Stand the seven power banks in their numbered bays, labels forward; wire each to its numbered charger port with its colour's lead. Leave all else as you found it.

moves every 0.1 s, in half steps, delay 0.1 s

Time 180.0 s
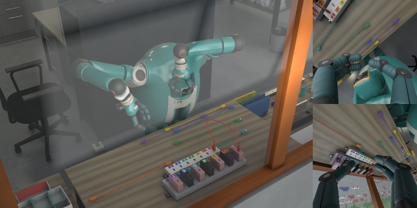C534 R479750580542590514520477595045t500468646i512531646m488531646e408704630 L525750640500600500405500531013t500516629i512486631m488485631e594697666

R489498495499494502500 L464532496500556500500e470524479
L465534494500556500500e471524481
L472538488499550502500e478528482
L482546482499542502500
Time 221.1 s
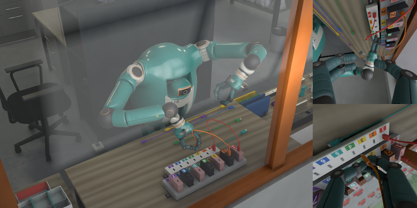C534 R540790578549586486586455523000t500497640i512513646m488500641e438753594 L568740606439578485518495402036t500527629i512474630m488474630e625714683

R538520522508522497500 L495500527491544473500
R545514527504512500500 L498500521493534479500
R546508530 L498500513496522487500
R538506523 L499500506496512494500
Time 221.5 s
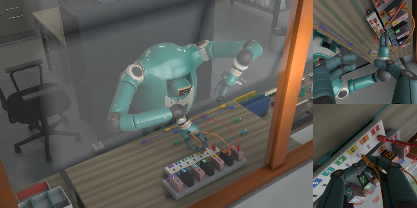C534 R549796583546587483588453503000t500497640i512513646m488500641e450759592 L568740612454589498481488403036t500527629i512474630m488474630e620709680

R526504515 L499498502499504497500
R512502508 L500498500
hold
R500500500
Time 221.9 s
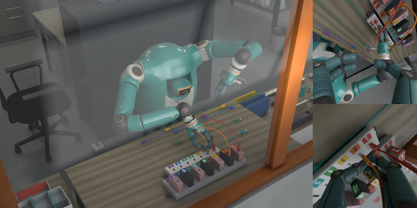C534 R554796586546587482588453503000t500497640i512513646m488500641e453760592 L568740613456590499478488403036t500527629i512474630m488474630e619709680

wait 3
R498502499
R499504497501498503500
R499504497500496504500
R501506498500498504500
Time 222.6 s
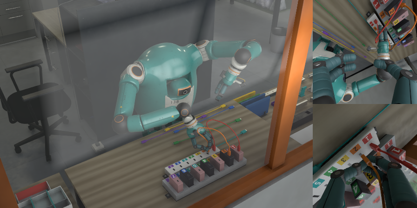C534 R554797586546587483589454504000t500497640i512513646m488500641e454760592 L568740613456590499478488403036t500527629i512474630m488474630e619709680

R501508498
R501508498499500502500
R500506500
R500506500
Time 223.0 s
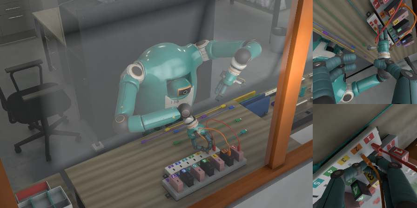C534 R554798586544588483590456505000t500497640i512513646m488500641e455760592 L568740613456590499478488403036t500527629i512474630m488474630e619709680

hold
hold
hold
R500508500
R500514500501500498500 L500500500
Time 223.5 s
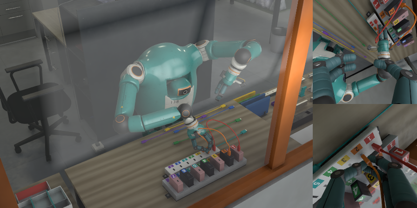C534 R554798586544588483590456505000t500497640i512513646m488500641e454760592 L568740613456590499478488403036t500527629i512474630m488474630e619709680

R498520499502500496500
R498526499504500497500
R500532500
R501532498503500499500
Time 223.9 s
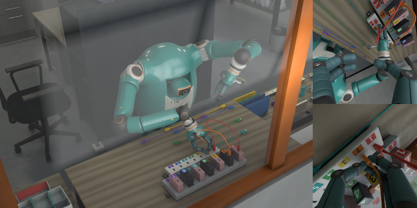C534 R553800586547587484588453504000t500498639i512514646m488500641e453762593 L567740613456590499478488403036t500527629i512474630m488474630e619709680

R499534497503500499500
R502532496503500499500t500522484i500467483
R504532497
hold
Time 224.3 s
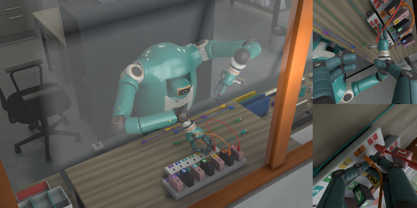C534 R553802585549586485587451505000t500501637i512517646m488499640e451763593 L567740613456590499478488403036t500527629i512474630m488474630e619709680

hold
Rt500520487
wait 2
R504526500 L508506506498504499500t500507502i500491504m500492504
R504522500 L513514518497508496500t500510506i500489507m500489507
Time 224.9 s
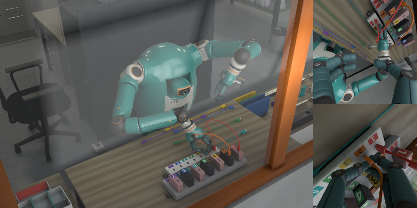C534 R553802585549586485587451505000t500502637i512517646m488499640e451764593 L567740613456590499477488403037t500527629i512474630m488473630e619709680

R504518500 L525526535495512493500m500491506
R504512500 L536538554491518491500
R504506500 L546552574490526488500
R504502500m500485492 L552562589487532485500e555516581
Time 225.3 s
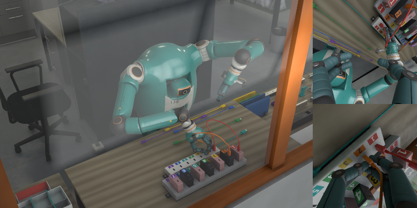C534 R553802585548586485588452504000t500501637i512517646m488498640e451763593 L573747623461592499465484408056t500537635i512463637m488464637e626712687

R504500500t500511493i500474488m500494497 L554566597486534484500
Rt500493503i500491496m500511503 L557570600486534484500t500501501
R502500501t500478507i500504500m500522506 L557570600488534483500
Rt500478507i500506500m500522506 L555570599488534483500
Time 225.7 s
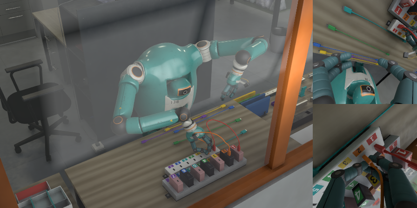C534 R553801586548587485588452504000t500496640i512516646m488504642e452763593 L587764648474596496438480424058t500538636i512463637m488463637e640718713

R500496500t500481506i500507500 L553574596488534483500
R497494501t500489503m500509501 L547576589488532485500
R498488504t500490502i500502500m500503500 L538580571490524488500e503506593
R496480509t500492502 L530584551494518490500
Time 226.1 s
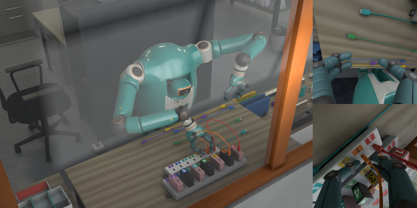C534 R553799586548587485588452504027t500478645i512523647m488522647e452762592 L598781667484598492421482442058t500538636i512463637m488463637e643721737

R492474521t500497501i500499500 L518578531498512495500
R487470534t500497500i500503500m500504500 L508566515499506497500
R484468550 L502546505
R478470565t500499499 L500528500
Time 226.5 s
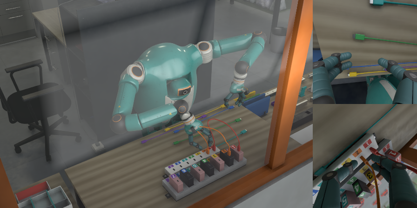C534 R551792593548587485588452504034t500473646i512524647m488525647e451759592 L600795672486599491417483447058t500538636i512463637m488463637e644725741

R474472574500496500500i500502500 L500514500
R470474574499492502500t500497500i500504500m500504500
R462474557496484503500t500495500i500506500m500505500
R455474536495474502500i500505500
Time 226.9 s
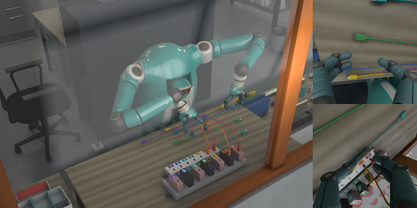C534 R545786607548587486588453509038t500472645i512527647m488527647e450757592 L600797672486599491417484447058t500538636i512463637m488463637e644725741

R445474511490462502500
R438472489487454503500i500501500
R433470478487450504500
R430470470487446504500
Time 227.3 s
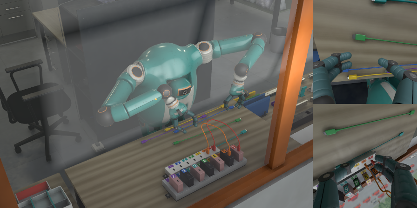C534 R532780608550586493582456538045t500468645i512531647m488530647e436750594 L600797672486599491417484447058t500538636i512463637m488463637e644725741

R431470468485444504500
R433470469485446504500
R430468470485446504500
R430468470485446504500e451454540
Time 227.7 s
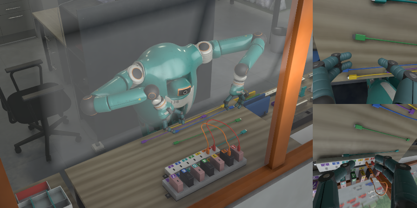C534 R515772601548588506556465575045t500468645i512531647m488531647e414737605 L600797672486599491417483447058t500538636i512463637m488463637e644725741

R432470470485446504500e461456537
R436472472487448504500
R445476475487456503500
R456482480489464504500
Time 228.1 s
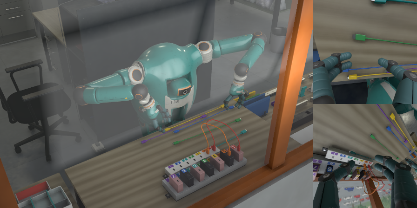C534 R502766596543589513528473592045t500468645i512531647m488531647e408730611 L600797672486599491417484447058t500538636i512463637m488463637e644725741

R470486487492476503500
R481492493496486503500
R492498498499492502500
R499500497
